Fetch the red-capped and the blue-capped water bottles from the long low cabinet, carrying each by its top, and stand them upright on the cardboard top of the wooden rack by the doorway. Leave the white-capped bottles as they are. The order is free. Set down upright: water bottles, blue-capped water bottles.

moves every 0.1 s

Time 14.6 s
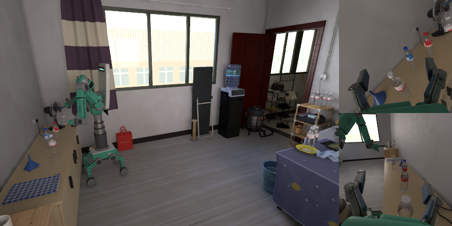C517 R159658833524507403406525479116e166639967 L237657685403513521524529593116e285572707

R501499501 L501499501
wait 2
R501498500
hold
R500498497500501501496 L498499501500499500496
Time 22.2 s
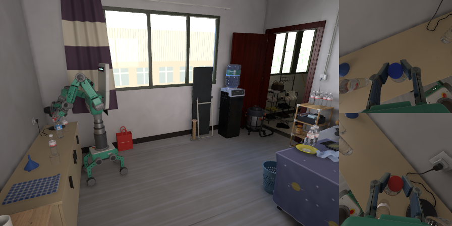C517 R137668800472575440409500542027e133612913 L186668735436575487480500598027e257553766

hold
hold
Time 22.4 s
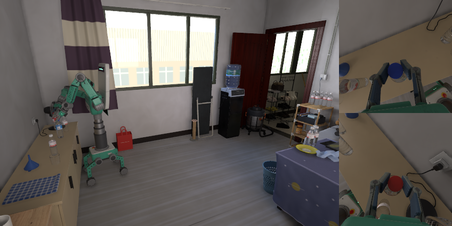C517 R138668800472575440409500542027e133612913 L186668735436575487480500598027e257553767

B500500502
B498501508
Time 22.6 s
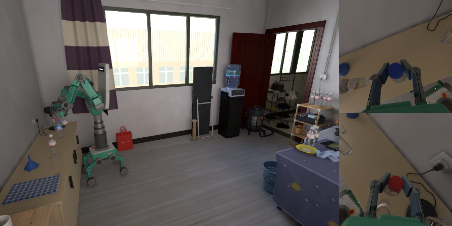C517 R138668799473575440409500542027e133612913 L187668735436575486479500598027e257553767

B494503517
B490504528
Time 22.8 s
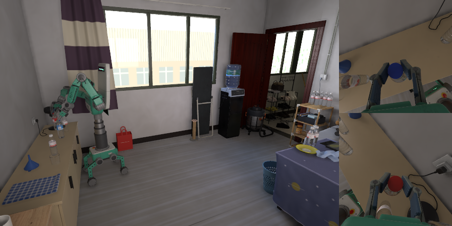C517 R140668796475575439408501539027e133612910 L191668733436575484476500597027e260553767

B487506538
B485507547
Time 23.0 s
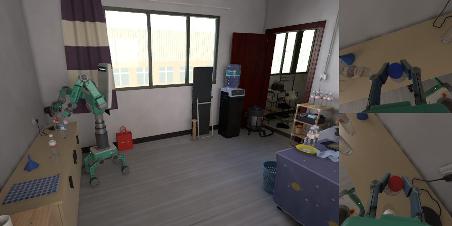C517 R147668788479575438406500533027e131612902 L202668729437575480470500595027e267553767

B482508555
B479508563
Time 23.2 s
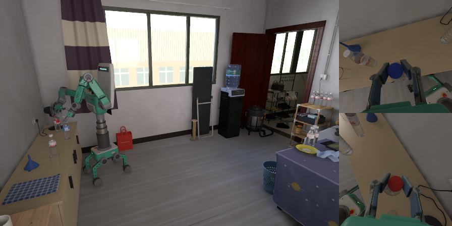C517 R153668781483575437404500527027e130612892 L212668726439575476464500593027e277553768

B477509568
B476510573
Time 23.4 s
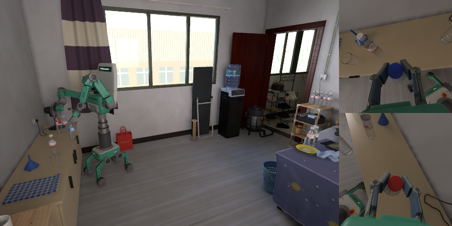C517 R168668769491575435401500514027e130612879 L233668722442575469452500588027e289553771

B475510577
B474510579
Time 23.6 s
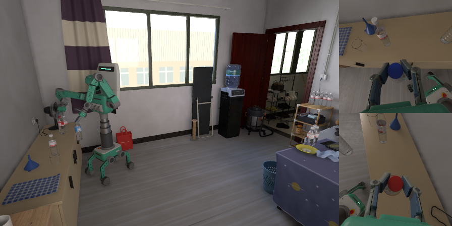C517 R182668759499575434400500502027e132612865 L253668720446575462442500582027e301553775

B473510580
B474510578
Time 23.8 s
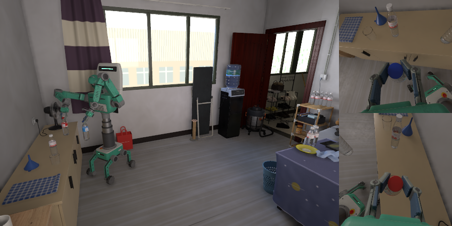C517 R198668751507575435401500490027e135612850 L273668721451575456433500574027e314553782

B475510576
B476510572
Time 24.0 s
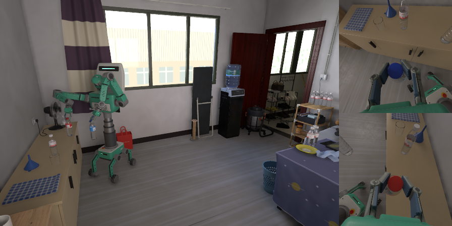C517 R213668745514575436402500479027e140612836 L291668724457575450425500566027e326553790

B478509567
B480508561
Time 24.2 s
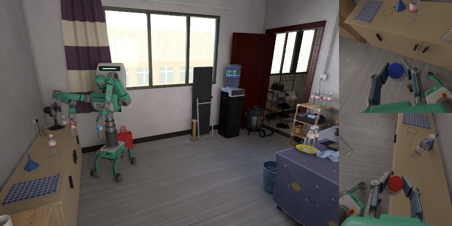C517 R228668742520575437405500469027e146612824 L307668728462575446419500558027e335553797

B482507554
B485506545
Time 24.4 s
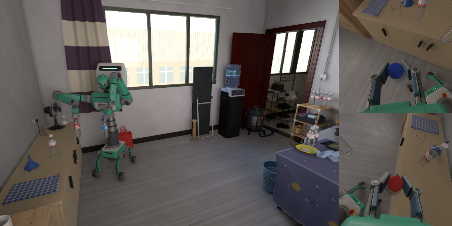C517 R239668740525575439408500462027e151612815 L320668733466575444414500551027e342553804

B489505535
B492504525
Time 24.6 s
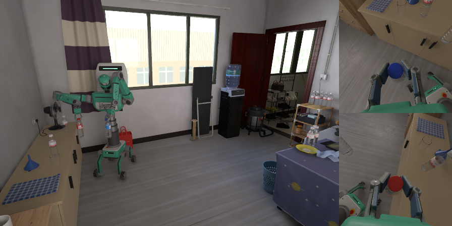C517 R246668739528575441410500457027e155612809 L327668736469575442412500547027e347553809

B495502515
B498501506
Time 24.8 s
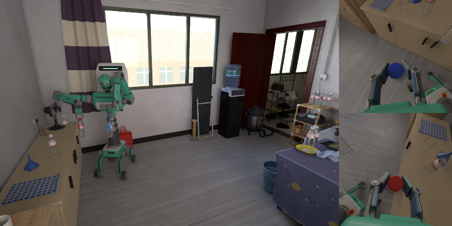C517 R249668739529575441410500456027e157612807 L330668737470575441411500546027e349553812

B500500505
B501500511
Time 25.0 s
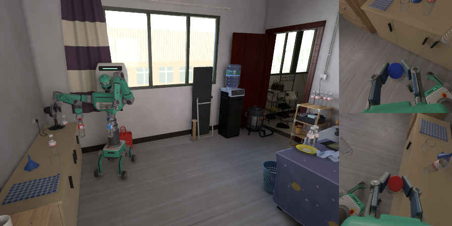C517 R249668739530575441411500455027e157612806 L330668737471575441411500545027e349553812

B500500518
B500500525
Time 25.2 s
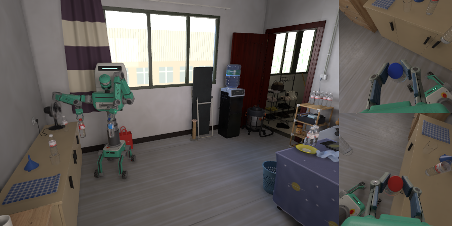C517 R253668737532575442412500452027e159612802 L334668738473575440409500542027e350553813

B500500533
B500500539
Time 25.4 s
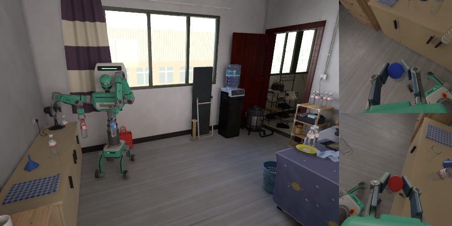C517 R260668735535575444415500447027e162612795 L340668741476575439407500537027e352553816

B500500545
B500500552
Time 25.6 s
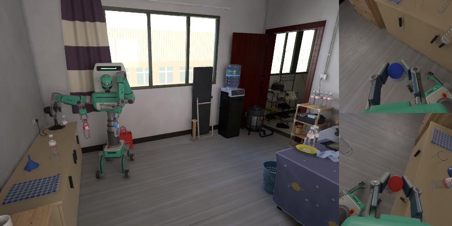C517 R269668732539575447419500441027e166612786 L349668744480575437405500530027e355553820

B500500558
B500500562
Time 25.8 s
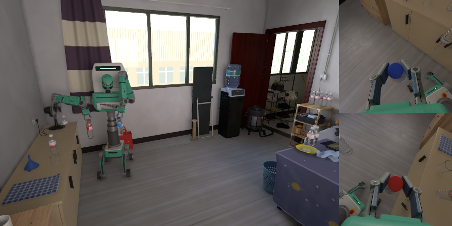C517 R280668730544575451425500434027e173612775 L359668749486575436402500521027e358553825

B500500567
B500500571
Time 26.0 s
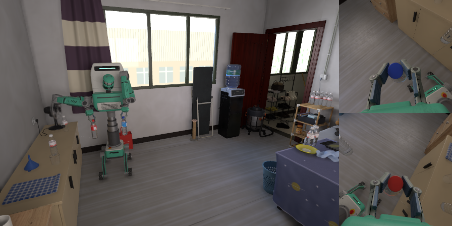C517 R294668729548575455432500427027e182612763 L370668756493575435401500511027e361553831

B500500575
B500500578
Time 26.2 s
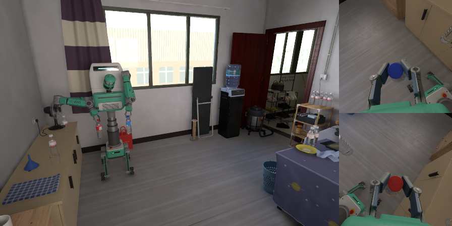C517 R309668729553575461441500419027e194612750 L381668765501575434400500499027e364553838

B500500580
B500500582
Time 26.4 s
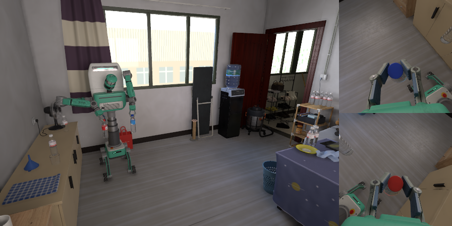C517 R325668731558575468451500413027e207612738 L392668775509575435401500487027e366553846

B500500583
B500500583
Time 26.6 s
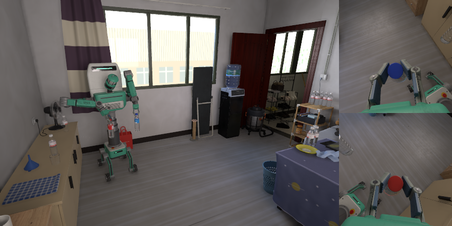C517 R337668734560575474460500408027e223612727 L400668785515575436403500478027e367553855

B500500583
B500500582
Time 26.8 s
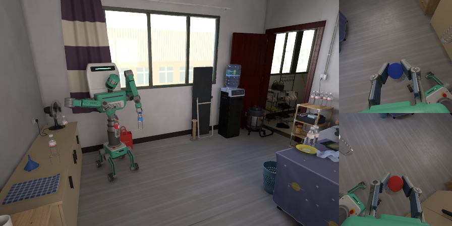C517 R356668742564575484475500403027e241612719 L410668802525575439407500462027e366553863

B500500581
B500500579
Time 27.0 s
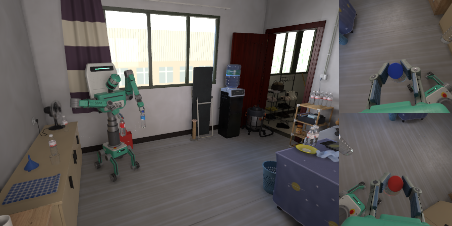C517 R369668750565575492487500401027e258612712 L416668816532575443413500451027e365553872

B500500576
B500500573
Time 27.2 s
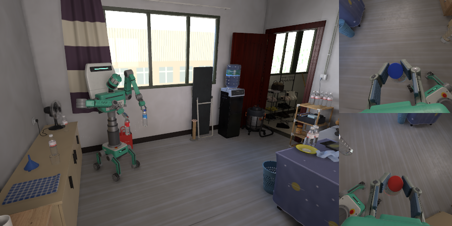C517 R381668758566575499499500400027e276612709 L420668829539575447419500442027e363553879

B500500570
B500500565
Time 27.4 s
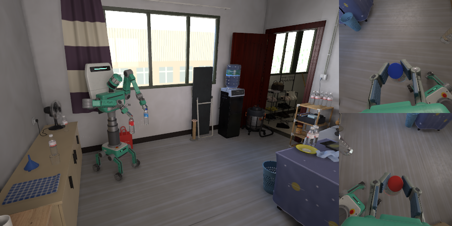C517 R391668768565575506509500400027e292612707 L422668842544575451425500433027e360553886

B500500560
B500500555
